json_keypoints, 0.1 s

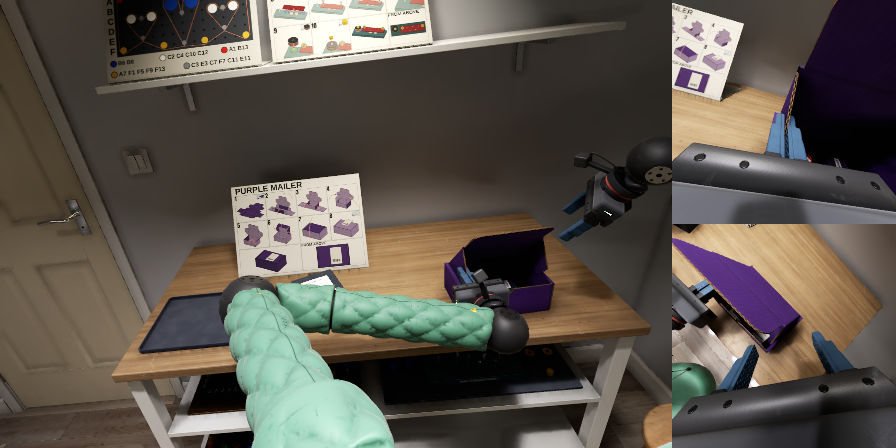R 752 -168 244, 47 37 -80, 85 -42 31, 76. L 759 52 116, 99 16 -2, 16 -99 2, 2. Base. Camera -25 245 675, 88 12 -45, 8 -99 -11
{"right": {"points": [695.8, -213.0, 340.3, 711.4, -148.4, 229.5, 793.2, -188.4, 259.0]}, "left": {"points": [640.6, 32.9, 118.3, 760.9, 40.8, 116.7, 757.4, 62.5, 116.2]}, "base": [0.0, 0.0, 0.000]}

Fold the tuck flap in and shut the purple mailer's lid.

{"right": {"points": [726.1, -179.5, 366.2, 716.8, -134.9, 245.3, 807.2, -155.8, 268.5]}, "left": {"points": [641.1, 33.1, 118.0, 761.2, 41.9, 116.3, 758.0, 62.1, 115.8]}, "base": [0.1, 0.0, 0.000]}
